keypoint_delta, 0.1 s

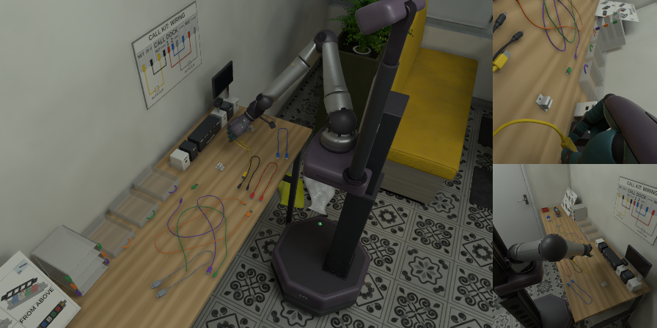R -60 1177 1311, -42 87 28, -59 -2 -81, 2, tips 16 35 124, 16 59 126, 6 45 62, -10 43 56, -22 42 51. Base. Camera 2112, 0 72 70, 100 0 0

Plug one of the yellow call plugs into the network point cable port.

R503499505493499491499499497t500510497i501489496m500500500r500500500l500500500 B500500500
